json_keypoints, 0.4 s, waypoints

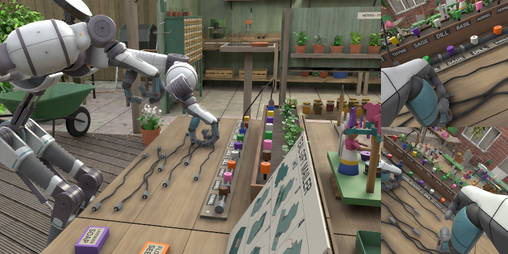R 641 -420 237, 0 -1 -100, 99 17 0, 10, tips 24 37 133, 26 80 135, 9 55 93. L 771 -118 4, -2 -22 -98, -100 0 2, 1, tips 25 -41 133, 27 -72 136, 9 -54 93. Base. Camera 1034 -1515 499, -21 94 -28, 98 22 -1
{"right": {"points": [640.9, -419.5, 356.6, 626.9, -422.7, 236.6, 656.0, -417.7, 236.7], "thumb": [24.1, 37.2, 133.4], "index": [26.0, 79.6, 135.3], "middle": [8.9, 54.6, 92.6]}, "left": {"points": [772.8, -91.4, 121.2, 760.1, -117.9, 4.3, 781.3, -118.0, 4.0], "thumb": [24.9, -41.2, 133.2], "index": [26.9, -71.7, 135.7], "middle": [8.7, -54.0, 93.1]}, "base": [0.0, 0.0, 0.000]}

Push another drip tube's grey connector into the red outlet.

{"right": {"points": [641.8, -419.5, 356.2, 627.6, -422.7, 236.2, 656.9, -417.7, 236.3], "thumb": [24.1, 36.4, 133.6], "index": [26.2, 79.9, 135.0], "middle": [8.9, 54.6, 92.7]}, "left": {"points": [772.1, -90.7, 116.5, 761.1, -117.2, -0.4, 781.1, -117.4, -0.6], "thumb": [26.1, -57.2, 124.8], "index": [30.0, -55.3, 126.4], "middle": [8.7, -54.0, 90.1]}}
